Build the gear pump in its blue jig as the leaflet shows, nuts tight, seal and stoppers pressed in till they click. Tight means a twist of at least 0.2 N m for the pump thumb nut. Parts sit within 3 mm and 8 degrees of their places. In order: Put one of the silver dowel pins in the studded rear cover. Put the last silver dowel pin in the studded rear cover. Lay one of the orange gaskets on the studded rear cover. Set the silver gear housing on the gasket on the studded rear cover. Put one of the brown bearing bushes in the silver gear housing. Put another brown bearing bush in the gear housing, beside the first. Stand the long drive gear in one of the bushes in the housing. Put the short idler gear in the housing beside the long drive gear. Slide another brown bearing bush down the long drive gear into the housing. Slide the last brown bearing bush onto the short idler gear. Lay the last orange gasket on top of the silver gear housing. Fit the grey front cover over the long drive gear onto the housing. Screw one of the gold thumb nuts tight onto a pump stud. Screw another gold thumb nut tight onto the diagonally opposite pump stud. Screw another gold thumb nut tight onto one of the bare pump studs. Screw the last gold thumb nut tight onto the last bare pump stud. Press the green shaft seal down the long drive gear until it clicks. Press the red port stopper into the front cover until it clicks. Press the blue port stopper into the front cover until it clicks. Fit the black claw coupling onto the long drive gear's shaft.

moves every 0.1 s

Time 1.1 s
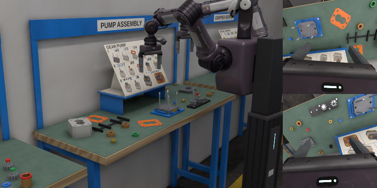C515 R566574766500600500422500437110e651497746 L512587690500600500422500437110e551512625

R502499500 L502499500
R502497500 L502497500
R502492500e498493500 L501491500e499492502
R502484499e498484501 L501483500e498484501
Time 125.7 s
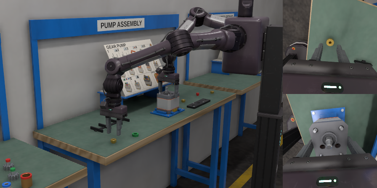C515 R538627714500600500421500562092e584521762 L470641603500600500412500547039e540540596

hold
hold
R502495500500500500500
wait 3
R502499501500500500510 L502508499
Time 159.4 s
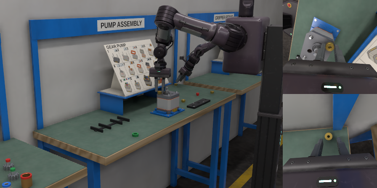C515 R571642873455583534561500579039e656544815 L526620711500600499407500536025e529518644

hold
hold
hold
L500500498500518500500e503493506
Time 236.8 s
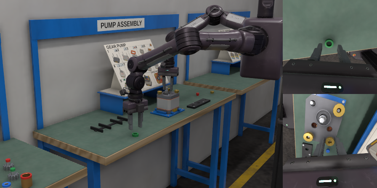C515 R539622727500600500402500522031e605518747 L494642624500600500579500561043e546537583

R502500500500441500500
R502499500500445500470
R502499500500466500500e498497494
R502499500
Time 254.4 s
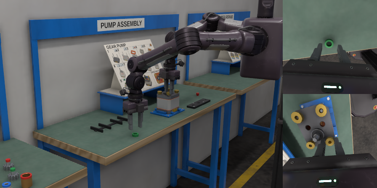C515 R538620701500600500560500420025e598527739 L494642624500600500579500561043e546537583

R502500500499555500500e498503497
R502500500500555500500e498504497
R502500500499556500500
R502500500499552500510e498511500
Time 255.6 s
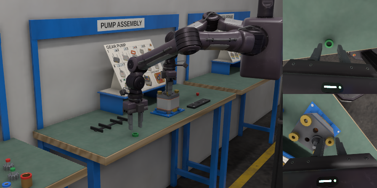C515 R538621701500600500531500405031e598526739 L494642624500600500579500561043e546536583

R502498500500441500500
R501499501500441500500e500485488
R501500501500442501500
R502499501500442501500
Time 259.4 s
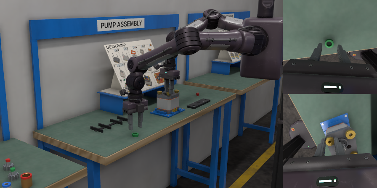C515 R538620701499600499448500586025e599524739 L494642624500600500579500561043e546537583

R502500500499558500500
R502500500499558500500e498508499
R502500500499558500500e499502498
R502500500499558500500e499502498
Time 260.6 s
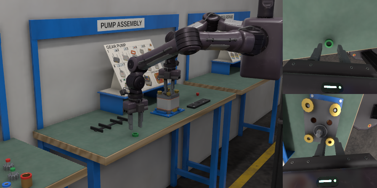C515 R538620702499600500586501449025e598527740 L494642624500600500579500561043e546537583

R501500500500559500500e499501497
R501500500500559500500e499503498
R501500500499558500500e499502498
R501500500499558500500
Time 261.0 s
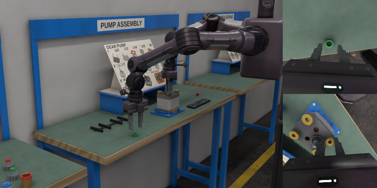C515 R538621702500600500515500401025e598528739 L494642624500600500579500561043e546537583

R501500500500555500510e498512500
R501500500500534500506
R501500501499512501500
hold
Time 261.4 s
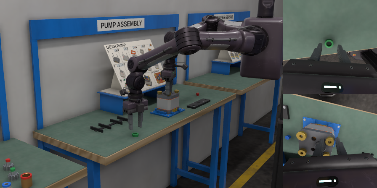C515 R538621701500600500463500407035e598531740 L494642624500600500579500561043e546536583

R502499500500496500500
R502499500501475500500
R502499501501453500500
R502498501500443500500e500485492
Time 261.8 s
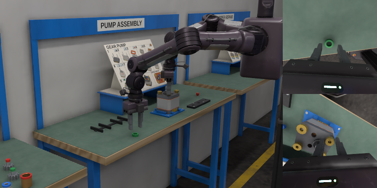C515 R538621701500600501499501400031e598529739 L494642624500600500579500561043e546536583

R502498501500442500500
R502498500500442501500
R501499500500442501500e500485490
R502499501500441500500
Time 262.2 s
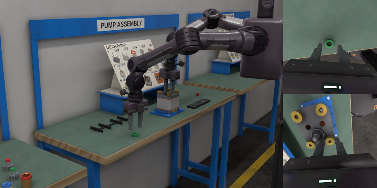C515 R538621701499600500576501435031e599521737 L494642624500600500579500561043e546537583

R502499501501441500500
R502499500500442501500e501485487
R501499500500442501500e501489490
R502499500500442500500e499498495
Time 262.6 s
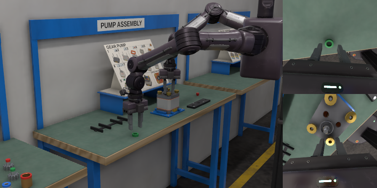C515 R538620701499600500598501519031e600514733 L494642624500600500579500561043e546537583

R502499501500442500500e498503498
R501499501500442501500e499503499
R501499501500442501500e499502498
R502499500501442501500e498501496
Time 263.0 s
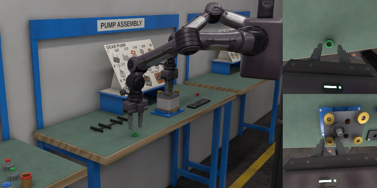C515 R538620702499600499548501588031e600514733 L494642624500600500579500561043e546537583

R502499500501441501500e498501496
R502500500500441500500e498503497
R502500500500442500500e498504498
R502499501500442500500e498504498
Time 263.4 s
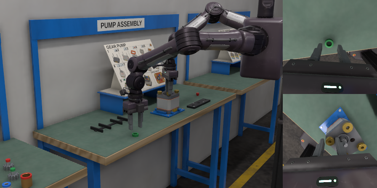C515 R538620701499600499462501593031e600514733 L494642624500600500579500561043e546537583

R502499501500442500500e498503498
R502499500500442501500e498503498
R502499500500441501500e498503497
R502499501500441500500e498503496
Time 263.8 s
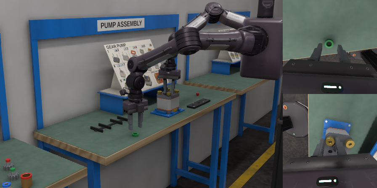C515 R538620701500600499404500529031e600514733 L494642624500600500579500561043e546537583

R501499501501442500500e498501494
R501500500501442501500
R502500500500446500469
R502499501500466500500
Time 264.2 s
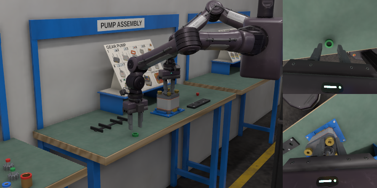C515 R538621701500600500415500447031e600511729 L494642624500600500579500561043e546537583

hold
hold
R502499500500500500500
R502499500
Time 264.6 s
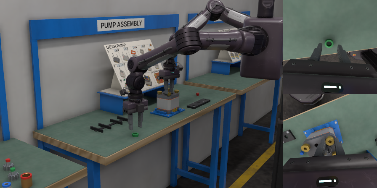C515 R538620702500600500422500438025e600510729 L494642624500600500579500561043e546537583

hold
hold
R502499500500525500500
R502499500500549500500
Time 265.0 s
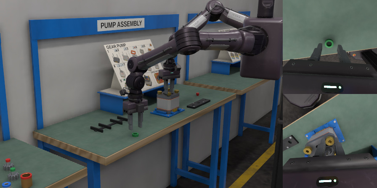C515 R538620702500600500408500460025e600511730 L494642624500600500579500561043e546537583

R502499500499558500500
R502499500499559500500
R502499500500559500500
R501499500500558500500
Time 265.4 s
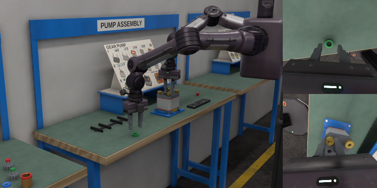C515 R538620702500600500411500545025e599518735 L494642624500600500579500561043e546537583

R501499500499558500500
R501499500499559500500
R501499500500558500500
R501499500500558500500e498514502
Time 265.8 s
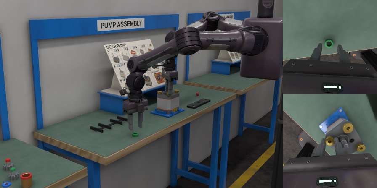C515 R538620702500600500478500598025e598526739 L494642624500600500579500561043e546537583

R501499500499558500500e499507501
R501499500500558501500e499501498
R501500500500559501500e499500497
R501500500500559500500e499503498
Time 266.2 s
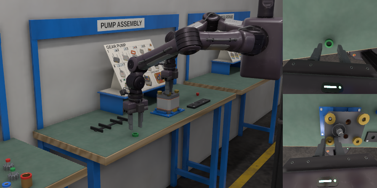C515 R538620701500600500562500578025e598527739 L494642624500600500579500561043e546537583

R501500501499558500500e499501498
R501500501499558500500e499499497
R501500501500559500500e499503498
R502500501500559500500e498503497
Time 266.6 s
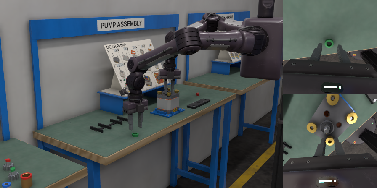C515 R538621701500600500600500501025e598527739 L494642624500600500579500561043e546537583

R502500501500558500500e498501496
R502500501500558500500e498502496
R502500501500558500500e498502496
R502500501500559500500e498501496
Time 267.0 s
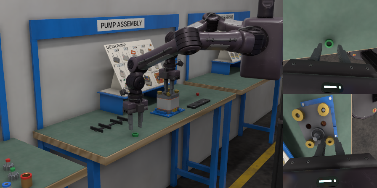C515 R538621701500600500565500424025e598527740 L494642624500600500579500561043e546537583

R502500500500559500500e498502496
R502500500500559500500e498505497
R502500500500558500500
R502500500500554500510e498512500
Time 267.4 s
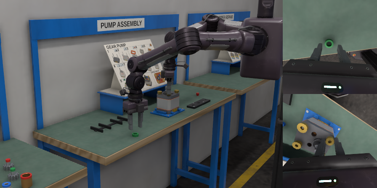C515 R538621702500600500482500402025e598529740 L494642624500600500579500561043e546537583

R502500500500534500506
R502499500499512500500
hold
R502499501500500500500
hold
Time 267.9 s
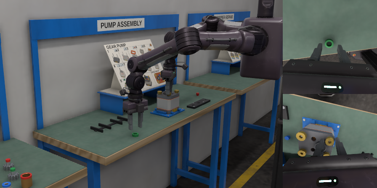C515 R538621701500600500463500407031e598531741 L494642624500600500579500561043e546536583

R501499501500496500500
R501499500500475500500
R502499500500453500500
R502499500500443500500e500485492
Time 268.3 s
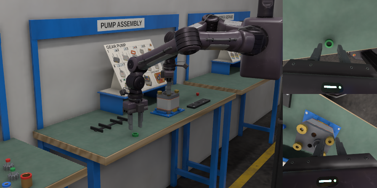C515 R538621701500600500499500400031e598529740 L494642624500600500579500561043e546536583

R502498500500442501500
R502498501500442501500
R502498501500442500500
R502499500500442500500e500484487
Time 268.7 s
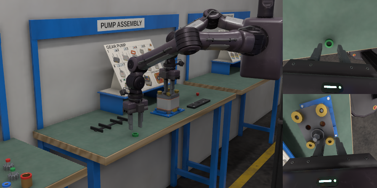C515 R538620701500600500576500435031e599522737 L494642624500600500579500561043e546537583

R501499500500442500500
R502499501500442500500
R502499500500441501500
R502499501500441501500e500497496
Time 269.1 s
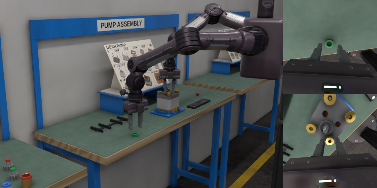C515 R538620701500600500598500519031e600515732 L494642624500600500579500561043e546537583

R502499501500442500500e498503497
R501500501500442500500e498504498
R501499500500442501500e499502498
R502499500500442501500e499501498
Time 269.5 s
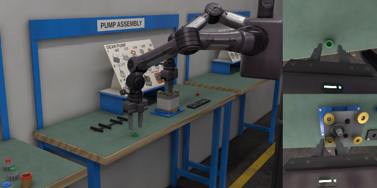C515 R538620701500600500548500588031e600515733 L494642624500600500579500561043e546537583

R502499501500442500500e499501497
R502499501500442500500e498502497
R502499500500441500500e498503498
R502499500500441500500e498503498
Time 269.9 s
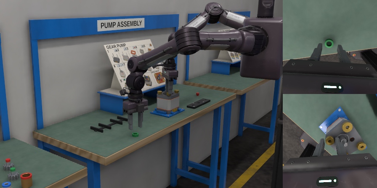C515 R538620701500600500462500593031e600514732 L494642624500600500579500561043e546536583

R501500501500442500500e499503498
R501500501500442500500e499502497
R502499500500442500500e499503499
R502499500500441500500e499503499
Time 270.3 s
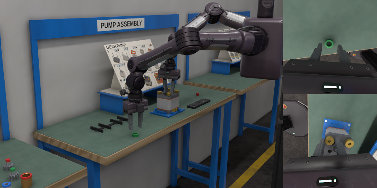C515 R538620701500600500404500530031e599515732 L494642624500600500579500561043e546537583

R502500500500442500500e499500496
R501499501500442500500
R502499500500446500470
R502499500500466500500
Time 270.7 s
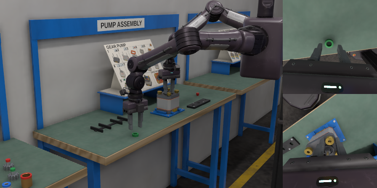C515 R538620701500600500415500447031e600511729 L494642624500600500579500561043e546536583

R502499501500488500500
hold
hold
hold
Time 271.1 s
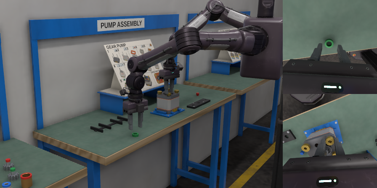C515 R538620701500600500422500438025e600510729 L494642624500600500579500561043e546536583

hold
hold
R501499501500525500500
R501499500500549500500
R501499501499557500500
